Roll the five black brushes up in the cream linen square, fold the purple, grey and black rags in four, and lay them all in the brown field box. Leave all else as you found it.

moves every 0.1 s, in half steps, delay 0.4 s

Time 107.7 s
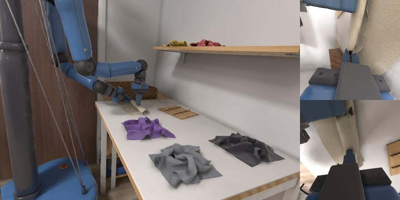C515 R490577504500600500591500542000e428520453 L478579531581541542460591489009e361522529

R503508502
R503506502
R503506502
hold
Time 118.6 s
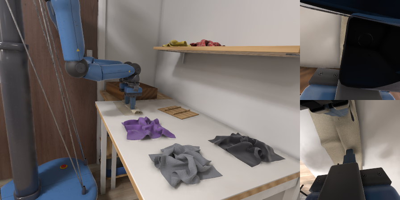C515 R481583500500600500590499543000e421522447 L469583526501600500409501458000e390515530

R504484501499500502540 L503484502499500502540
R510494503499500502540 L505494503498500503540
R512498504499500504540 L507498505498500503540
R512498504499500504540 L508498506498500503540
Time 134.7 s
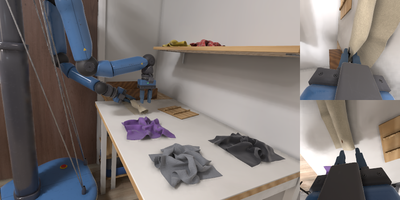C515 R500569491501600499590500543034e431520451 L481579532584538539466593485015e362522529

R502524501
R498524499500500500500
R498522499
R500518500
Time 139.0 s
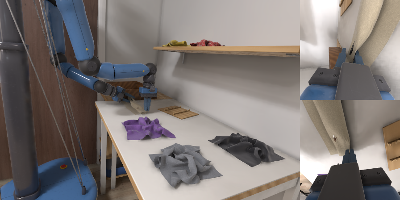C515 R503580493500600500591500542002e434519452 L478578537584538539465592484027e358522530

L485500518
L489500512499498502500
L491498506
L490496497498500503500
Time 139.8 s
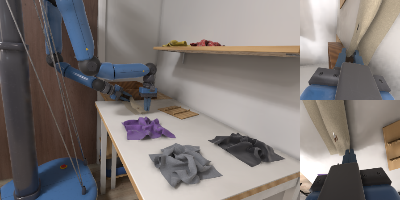C515 R503580493500600500591500542002e434519452 L473578544583540539464592483027e352522532

L483486490495500511500
L490488493494500513503
L497488498491500516500
L504486501491500520500
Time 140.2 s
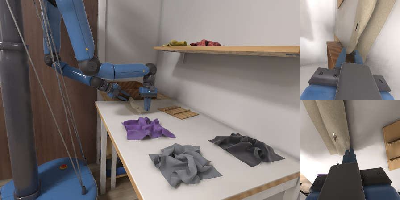C515 R503581493500600500591500542002e434519452 L469577542581545538459589481027e347522533

L509484501490500525500
L512484501486500530500
L513486502484500533500
L517486500484500533500
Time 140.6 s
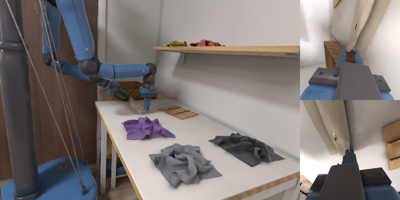C515 R503580493500600500591500542002e434519452 L466574540576554536451584477027e345522533

L516488502484500533500
L513492502484500533500
L512498504485500531500
L512500504486500530500
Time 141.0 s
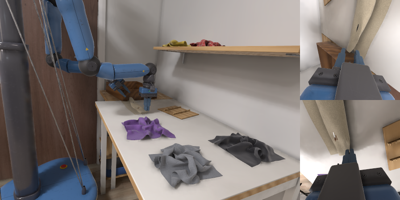C515 R503580493500600500591500542002e434519452 L468570540561574529433568469030e353522531

L514502505486500530500
L514506505487500532500
L513506506487500532500
L513506506486500530500
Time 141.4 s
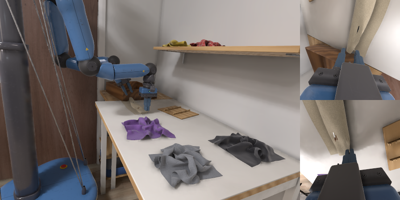C515 R503580493500600500591500542002e434519452 L471569541541589519419545462030e368521531

L513506506486500527500
L509504504489500522500
L505500503494500515500
L502500501496500509500
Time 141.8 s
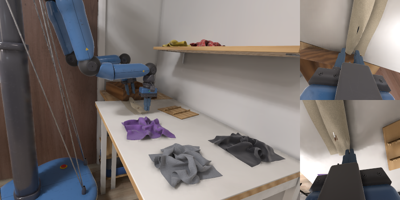C515 R503580493500600500591500542002e434519452 L474570542519598509411521459030e384518532

L502500501
hold
hold
L500502503
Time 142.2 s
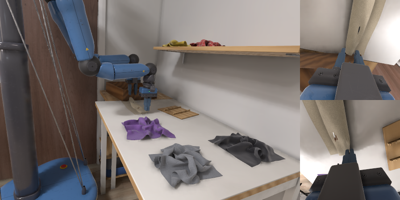C515 R503581493500600500591500542002e434519452 L477571543502600501409502458030e396513535

L501506506499498502500
L503512510
L506516512498500503500
L506518512498500503500
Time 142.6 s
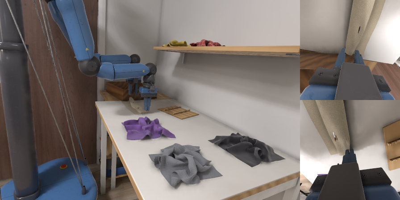C515 R503580493500600500591500542002e434519452 L477571543500600500409500458030e397512535

L504520508499500504500
L502522504
L502522501499500502500
L500526500
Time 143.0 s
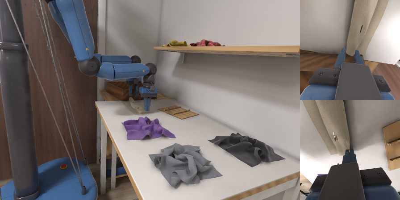C515 R503580493500600500591500542002e434519452 L477574545499600499410498457030e399511536

L500528500
L499524502499500502500
L499518502
L500508500500500500497
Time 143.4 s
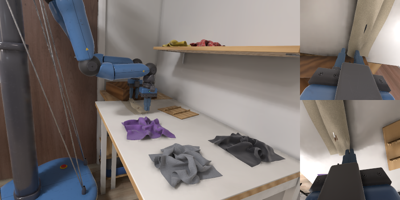C515 R503580493500600500591500542002e434519452 L478578546496600498410496457030e402509537

hold
hold
hold
hold
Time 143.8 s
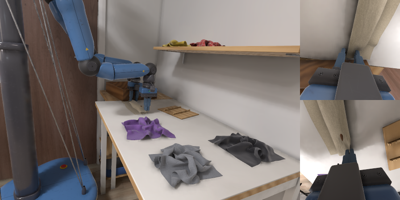C515 R503580493500600500591500542002e434519452 L478583546495600497410494457030e404508538

hold
L500506500
hold
hold
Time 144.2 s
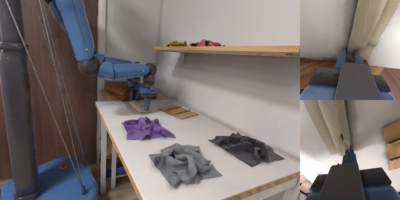C515 R502580493500600500591500542002e434519452 L478583546495600497410494457027e404508538

hold
hold
hold
L497506500501500498494
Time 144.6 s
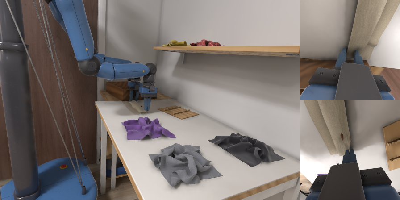C515 R502580493500600500591500542002e434519452 L478583546495600497410494458027e404508538

hold
hold
hold
L500504500
L500502500
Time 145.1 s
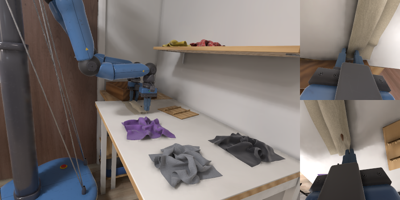C515 R502580493500600500591500542002e434519452 L478583546495600497410495458027e404508538

L498504499
L498504499
L498506499
hold
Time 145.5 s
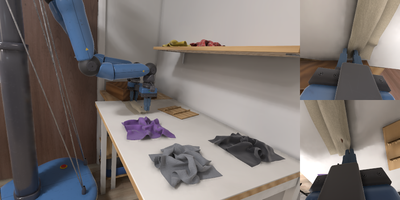C515 R503580493500600500591500542002e434519452 L478584546496600497410495458021e404508538

hold
hold
L497506500
hold
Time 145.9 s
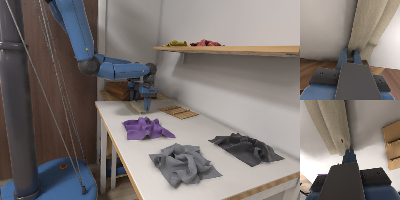C515 R502580493500600500591500542002e434519452 L478584546496600498410495458021e404508537

hold
hold
hold
hold
hold
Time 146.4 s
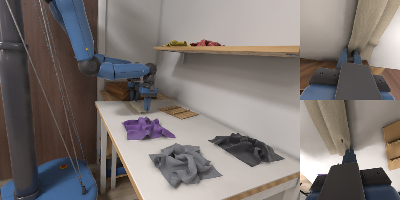C515 R502580493500600500591500542002e434519452 L478584546496600498410495458021e404508538

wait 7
L498508499
L498506499
hold
hold
hold
hold
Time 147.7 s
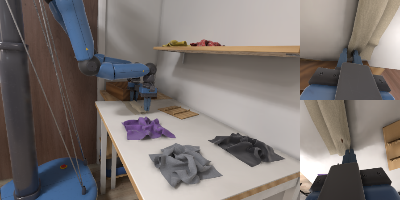C515 R502580493500600500591500542002e434519452 L478584546496600498410495458021e404508538

L497506500
hold
hold
hold
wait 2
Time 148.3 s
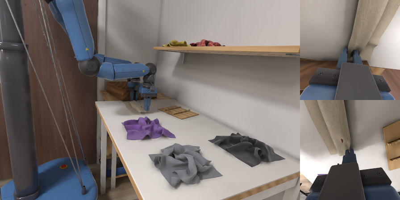C515 R502580493500600500591500542002e434519452 L478584546496600498410495458021e404508538

hold
hold
L498508499
hold
L496506499
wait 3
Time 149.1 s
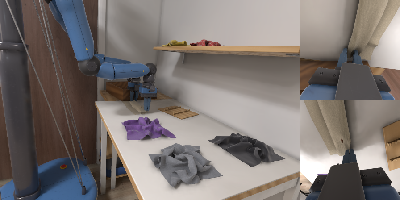C515 R502580493500600500591500542002e434519452 L479584546496600497410495458021e404508538

L496506499502500501492
hold
L494506498502500501490
hold
